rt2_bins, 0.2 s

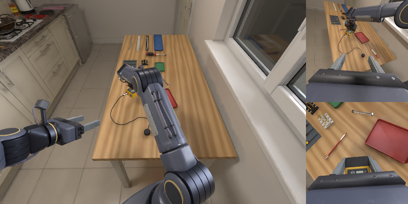R 673 -454 89, 17 -47 -87, -98 -20 -8, 65. L 434 -68 304, 28 -79 -54, -87 -45 20, 72. Camera 36 -51 748, 53 -43 -73, -63 -78 0

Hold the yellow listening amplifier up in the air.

0 108 139 129 154 120 128 128 140 97 121 145 117 114 116
